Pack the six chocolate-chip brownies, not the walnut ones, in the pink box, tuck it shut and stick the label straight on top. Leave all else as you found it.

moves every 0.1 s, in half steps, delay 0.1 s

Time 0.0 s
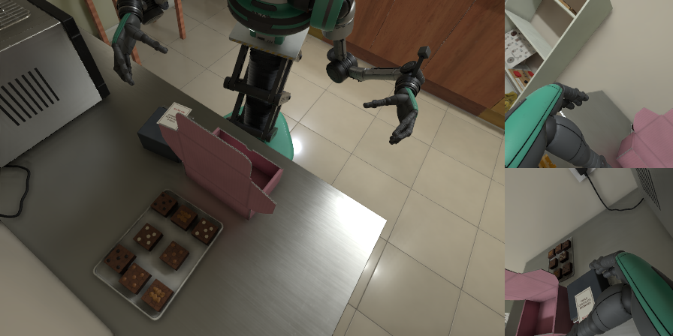C559 R440623396569533436428530437096t515488623i521606624m504606625r487607622l472604602e412653509 L597634370410517459460508591096t515512623i521394624m504394625r487393622l472396602e604679476

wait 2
Ri501500500r500489501l500498501
Ri502500500m501500500r500458494l502476507
Rm502500500r502436467l506446496
Rm502500500r503447447l507438468
Ri501500500r502475452l504460454
Rl502487464
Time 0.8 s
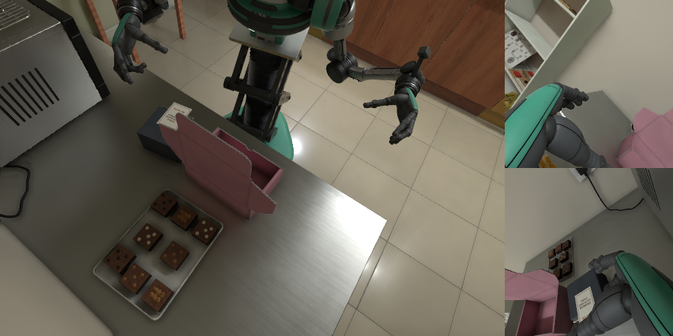C559 R440623396569533436428530437096t515488623i523606624m506606625r490540582l478542588e412653509 L597634370410517459460508591096t515512623i521394624m504394625r487393622l472396602e604679476

hold
Rr500500498
Rl501500498
Li501500500r500511501l500502501
Rr500500499l500500498 Li502500500m501500500r500542494l502524507
Rl500500498 Lm502500500r502564467l506554496
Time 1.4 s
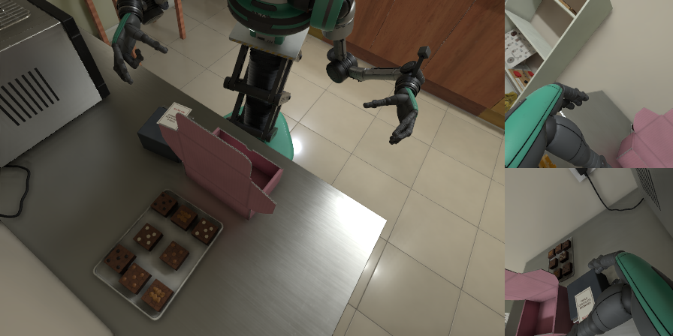C559 R440623396569533436428530437096t515488623i524605624m506606625r490540567l479539562e412653509 L597634370410517459460508591096t515512623i522395624m504394625r487399622l472397603e604679476

Lr503553448l507562468
Rl500500498 Li501500500r502525452l504540454
Ll502513464
hold
Lr500500498
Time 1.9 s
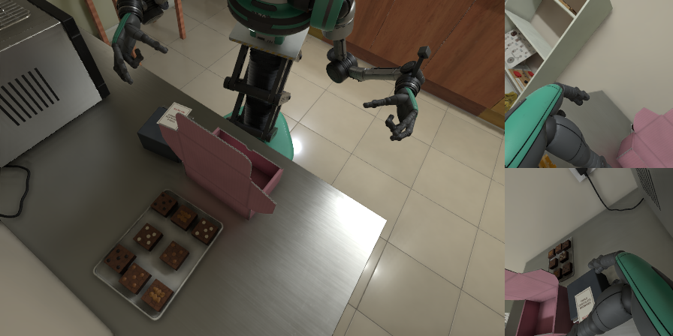C559 R440623396569533436428530437096t515488623i524605624m506606625r490540566l478539560e412653509 L597634370410517459460508591096t515512623i524395624m506394625r490460568l478461564e604679476

L497500502499502498500r500500499l501500498
L492498502497504495500i500502501l500500496
L481498504494506490500t500497501i500503501m500501500
L471496505490510483500t500492502i500506502m500504501r500500498l500500497
L459496510485516479500t500496501i500502500m500504500r501500500l501500499
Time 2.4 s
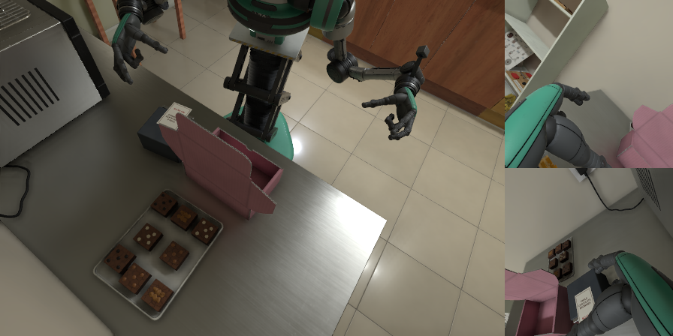C559 R440623396569533436428530437096t515488623i524605624m506606625r490540566l478539559e412653509 L594634371410520462464513592096t515511623i524397625m506394625r490460566l478461560e605679476

L453494511483520475500t500489502i500507501m500507500r500500499l501500499
L450494513481520472500t500499500i500500499m500501500r500500501l501500500
L448494514482520469500t500498500m500501500
L446494515483522471500t500490501i500498499m500505500r500500499l500500499
L445494513483522471500t500500499i500494498m500502499r500500501l500500501
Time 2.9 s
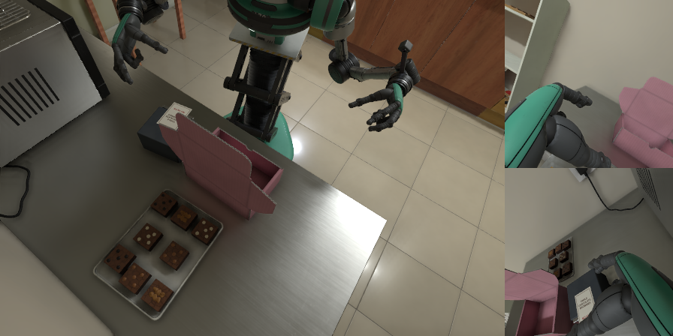C559 R440623396569533436428530437096t515488623i524605624m506606625r490540566l478539559e412653509 L582633374411537473485534593087t515504625i523404627m506399626r490460566l479461559e607678474

L447494512481520472500t500499499i500500498m500504500r500500501
L447494512481520472500t500501500i501494499r500500501l500500501
L445494513481520472500t500487501i500502500m500508500r500500497l500499498
L445494513483520471500t500497500i500498499m501505500r500500499l500500499
L446494515483522471500i500506499m501505500
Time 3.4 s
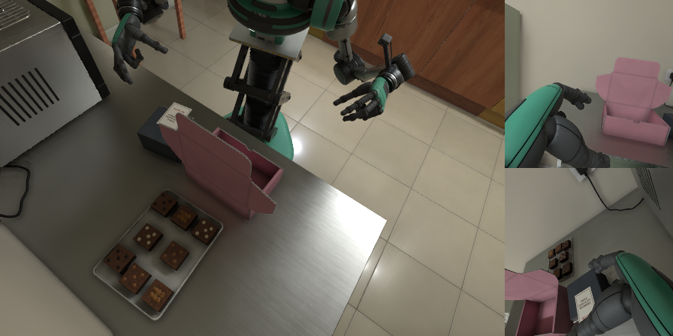C559 R440623396569533436428530437096t515488623i524605624m506606625r490540566l478539559e412653509 L568633378419556481513549586074t515495626i523404627m506407625r490460565l479461559e612675469

L446494515481522472500t500502499i501502498m500503500l500500501
L445496513481520472500t500499499m500504500r500500501
L445494513481520472500t500497500i500505499m500504500
L446494515483520471500t500496500i500503500m500504500
L446494515481520472500t500496500i500504500m500504500
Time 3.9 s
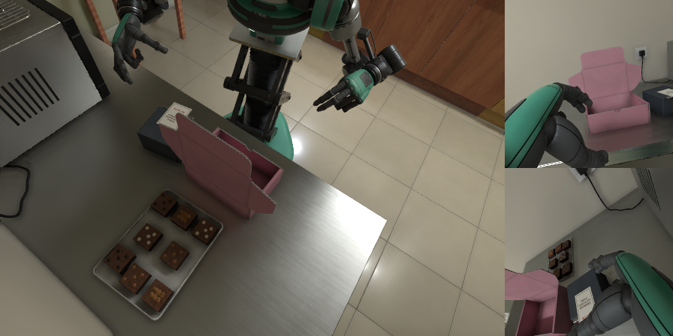C559 R440623396569533436428530437096t515488623i524605624m506606625r490540566l478539559e412653509 L555633382433572484542555573067t515494624i524410626m506413625r490460566l478461559e618670461

L445496516481520472500t500496500i500503500m500504500
L445496516481522472500t500496500i500504500m500504500
L445494516483522471500t500496500m500504500
L442494515481520472500t500496500i500504500m500504500
L442494515481520472500t500496500m500504500
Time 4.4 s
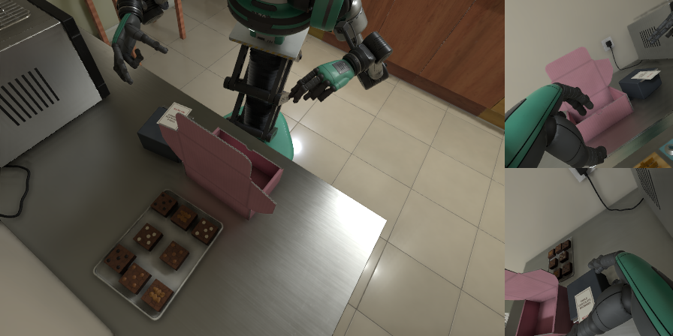C559 R440623396569533436428530437096t515488623i524605624m506606625r490540566l478539559e412653509 L541632386451585483568550554056t515488624i524415626m506419625r490460566l478461559e625660448

L443496517481520472500t500496500i500504500m500504500
L445496516481520472500t500496500i500504500m500504500
L445496516481522472500t500496500i500505500m500504500e497440430
L445494516481522472500t500496500i500505500m500504500e480448426
L443496517481520472500t500496500i500505500m500504500e461462425
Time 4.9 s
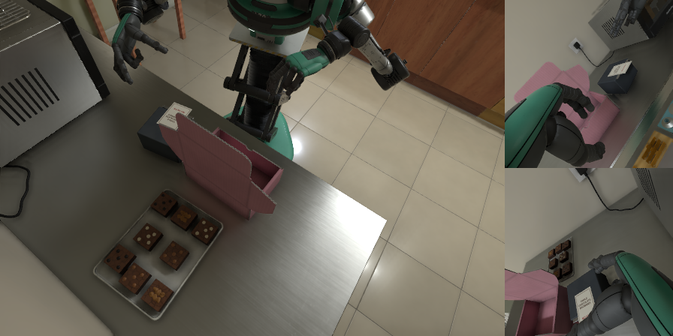C559 R440623396569533436428530438096t515488623i524605624m506606625r490540566l478539559e412653509 L528632389471592475588536532044t515483624i524422626m506425625r490460566l478461560e626644430

L446496518482520473500t500496500i500506500m500504500
L452496516484518477500t500496500i500506500
L463496512490514483500t500492499i500505499m500505499r500500499l501500499
L477498509494508490500t501482496i499509498m500509497r500500497l501500497
L489498504497504495500t500498500i500502500m500502500r500499500l501500500
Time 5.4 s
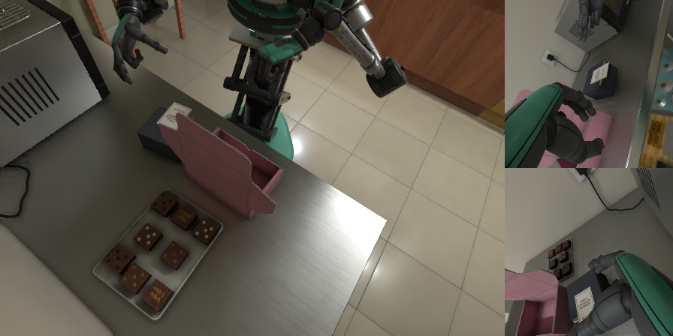C559 R440623396569533436428530438096t515488623i524605624m506606625r490540566l478539559e412653509 L517631393486593466597520514029t515475624i524430625m506431625r490460566l479461559e614640416

L497500502t500505501i500498501m500497501r500500501l500500501
Lt499510502
Li500498500
hold
hold
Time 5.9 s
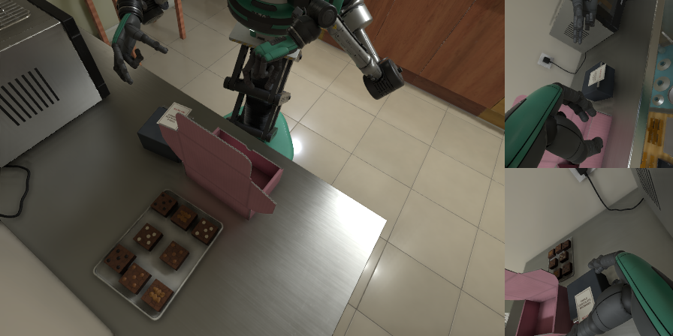C559 R440623396569533436428530437096t515488623i524605624m506606625r490540566l478539559e412654509 L516632393487593465597519513032t515477624i523430625m506430625r490460566l479461559e613640416

R505500497499498498500
R512502493498494497500
R522506487497490495500e501502495
R529508483495488491500e500500496
R537512481493484488500e501502495
R544512477492482486500e504506491
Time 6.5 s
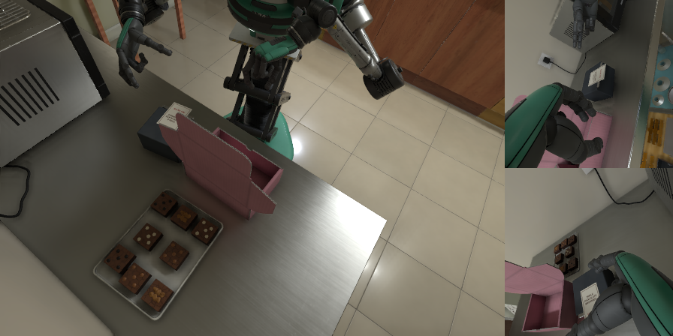C559 R445624393575527440434531431096t515488623i524605624m506606625r490540566l478539559e413654508 L516632393487593465597519513032t515477624i523430625m506430625r490460566l479461559e613640416

R552512474490480483500e506506487
R558508473487478478500e505504485
R563500477487476473500e501500486
R563484484485478470500e498494485
R554464494484480465500e493488488
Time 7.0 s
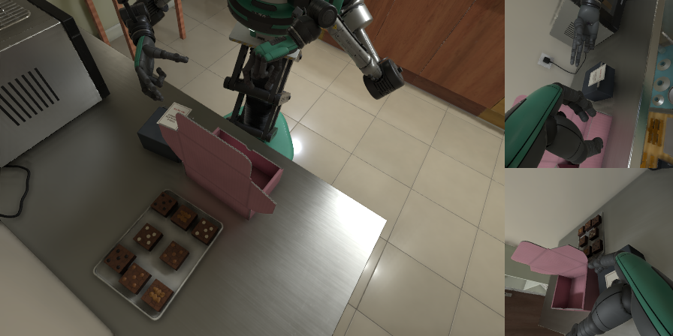C559 R460625387589506455455534417096t515488623i524605624m506606625r490540566l478539559e414654504 L516632393487593465597519513032t515477624i523430625m506430625r490460566l479461559e613640416

R544444504487480461500e488482491
R536430514491482461500e483476491
R527420519493484460500e483472494
R518418519494484457500e482470497
R508416518494486455500e482468497
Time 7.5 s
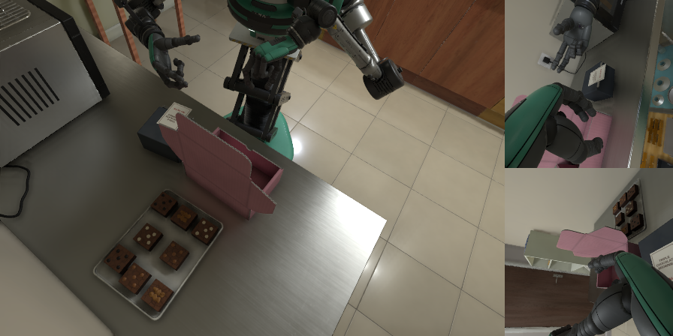C559 R470608390591471470481536409096t515488623i524605624m506606625r490540566l478539559e410648501 L516631393487593465597519513032t515477624i523430625m506430625r490460566l479461559e613640416

R499418514499490454500e483466498
R490420510502492452500e483466498
R480424505506496450500e484464500
R469434499512500449500e483466503
R459442494517502449500e484464505
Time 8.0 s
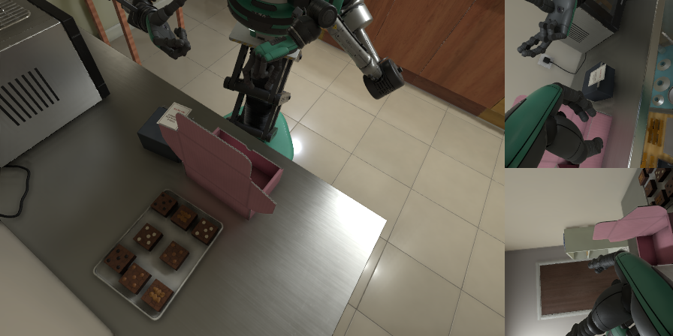C559 R467586393573436475504540408096t515488623i524605624m506606625r490540566l478539559e405639501 L516632393487593465597519513032t515477624i523430625m506430625r490460566l479461559e613640416

R454454488519504450500e485464506
R448466482524508449500
R443480478529512451500
R439492475534514450500e487464514
R438504476538516450500e489464513
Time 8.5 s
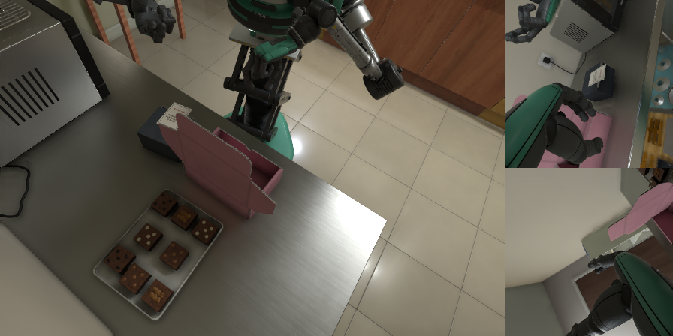C559 R453576388537418456518553417096t515488623i524605624m506606625r490540566l478539559e402629504 L516631393487593465597519513032t515477624i523430625m506430625r490460566l479461559e613640416

R440520477544516449500e491466512
R442534480549518446500e493466511
R451546487553518444500
R461562497559520443500
R471576510563520445500
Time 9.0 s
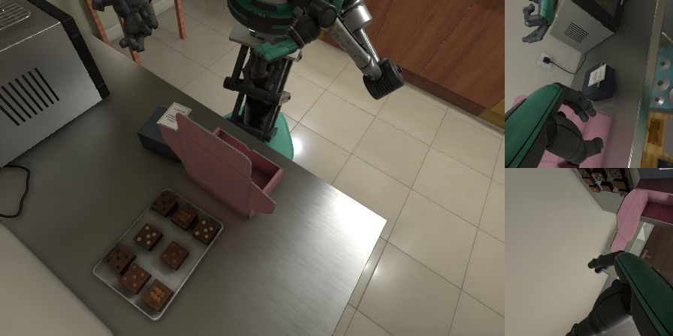C559 R436585382491437423537570438096t515488623i524605624m506606625r490540566l478539559e400621506 L516631393487593465597519513032t515477624i523430625m506430625r490460566l479461559e613640416

R483586522565518448500e496468509
R491592536563516449500e498466513
R499592547562516448500e497472515
R502590552560516444500e498478517
R507586556556518442500e500480516
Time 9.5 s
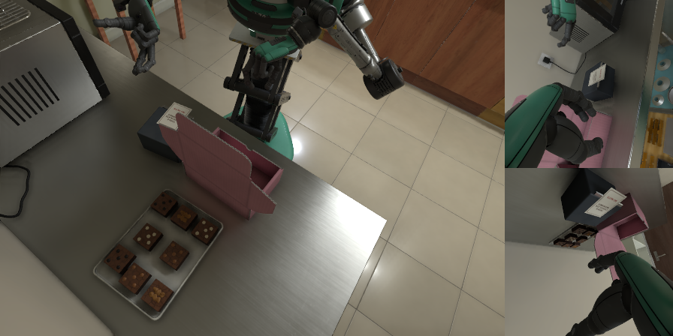C559 R432610389461497408564571471096t515488623i524605624m506606625r490540566l478539559e399614510 L516632393487593465597519513032t515477624i523430625m506430625r490460566l479461559e613640416

R508576558550520439500e501480522
R511568558547522438500e501484525
R513556557544524440500e501490525
R515548554540524445500e501492522
R517538550537524448500e500492523
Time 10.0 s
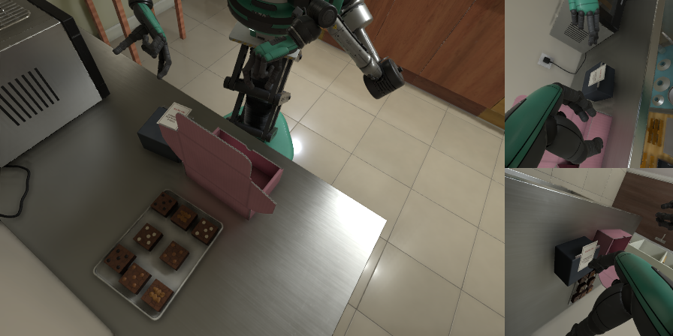C559 R435631405460555427590538480096t515488623i524605624m506606625r490540566l478539559e399610517 L516632393487593465597519513032t515477624i523430625m506430625r490460566l479461559e613640416

R517528546533522453500
R517520541530520460500
R517514537526516464500
R514508531522514471500
R512506525518512476500
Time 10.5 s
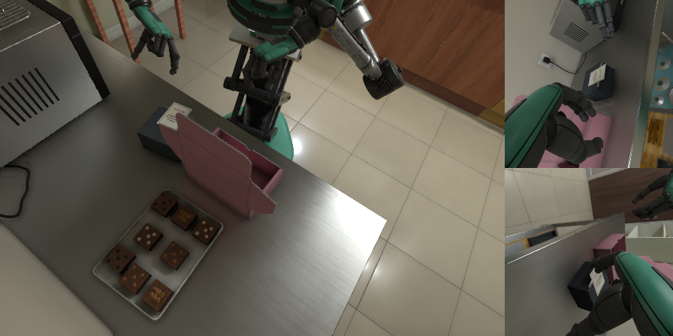C559 R440638417477584451595509470096t515488623i524605624m506606625r490540566l478539559e400610522 L516631393487593465597519513032t515477624i523430625m506430625r490460566l479461559e613640416

R511504519514508480500
R507502512509506488500
R502500508506504494500
R502500503
hold
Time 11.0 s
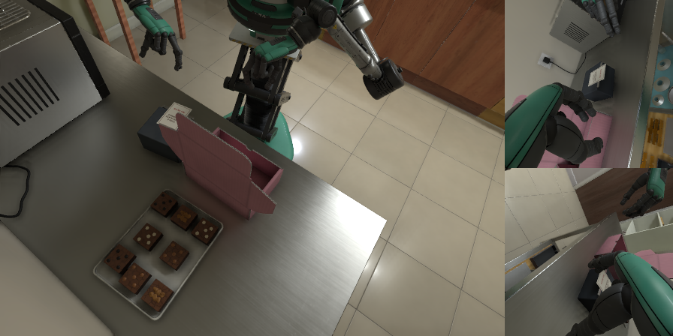C559 R442639421485591461593500464096t515488623i524605624m506606625r490540566l478539559e400610523 L516631393487593465597519513032t515477624i523430625m506430625r490460566l479461559e613640416

hold
hold
B501502499
B505508497
B510517493
L504500495500502500500 B515525490
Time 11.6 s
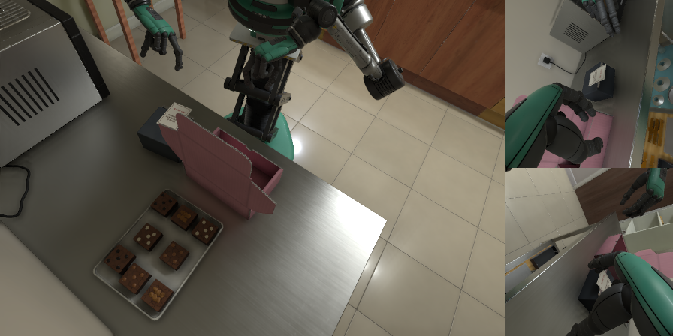C559 R443639420485591460593500464096t515488623i524605624m506606625r490540566l478539559e402610521 L516631391487593465597519512032t515477624i523430625m506430625r490460566l479461559e614640412

L505502493 B520533487
B524540484
B528547481
B531552479
B534556477
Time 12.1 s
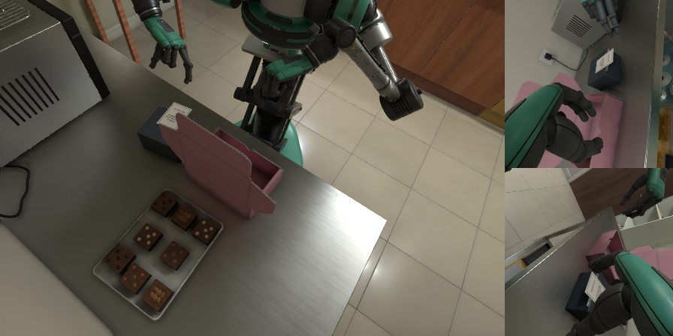C559 R454639405482591462591500458096t515488623i524605624m506606625r490540566l478539559e419610509 L525631372484593466598519506032t515477624i523430625m506430625r490460566l479461559e624640388

B536559476
B538562475
B538563475
B538562474
B537560475
